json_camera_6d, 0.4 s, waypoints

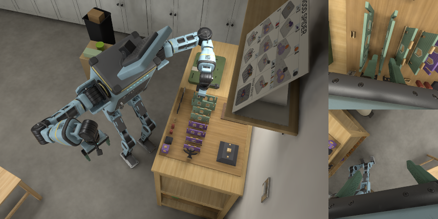R -327 205 1370, 1 56 83, -72 58 -38, 110. L 254 -79 1871, 0 56 83, -28 80 -53, 28. Base. Camera 1634, -1 -56 -83
{"right": {"position": [-0.327, 0.205, 1.370], "rotation": [0.695, 0.590, -0.411, -0.719, 0.580, -0.382], "gripper": 0.110}, "left": {"position": [0.254, -0.079, 1.871], "rotation": [0.960, 0.234, -0.155, -0.281, 0.797, -0.535], "gripper": 0.028}, "base": [0.000, 0.000, 0.000]}

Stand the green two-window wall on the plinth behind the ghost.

{"right": {"position": [-0.327, 0.205, 1.370], "rotation": [0.695, 0.590, -0.411, -0.719, 0.581, -0.382], "gripper": 0.110}, "left": {"position": [0.252, -0.052, 1.911], "rotation": [0.959, 0.235, -0.157, -0.282, 0.795, -0.536], "gripper": 0.028}, "base": [0.000, 0.000, 0.000]}
